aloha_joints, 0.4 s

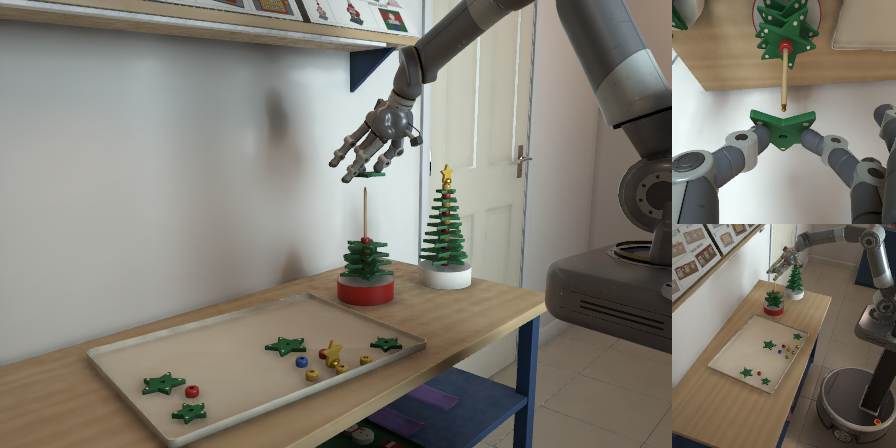R joints -19 20 -24 97 7 37 -111, 748 1 349, 56 0 -83, 1 100 0, 28, tips 0 -25 176, 30 94 177, 0 26 178, -30 94 177. Torso joints 731. Base. Camera -318 916 482, 78 -59 -20, -60 -80 -1
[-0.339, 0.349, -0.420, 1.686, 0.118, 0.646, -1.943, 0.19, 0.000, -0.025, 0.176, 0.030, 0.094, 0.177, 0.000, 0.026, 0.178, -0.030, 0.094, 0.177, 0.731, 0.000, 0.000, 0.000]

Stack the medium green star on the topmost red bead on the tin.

[-0.335, 0.355, -0.411, 1.707, 0.133, 0.612, -1.939, 0.09, 0.000, -0.015, 0.173, 0.030, 0.094, 0.177, 0.000, 0.010, 0.173, -0.030, 0.094, 0.177, 0.731, 0.000, 0.000, 0.000]
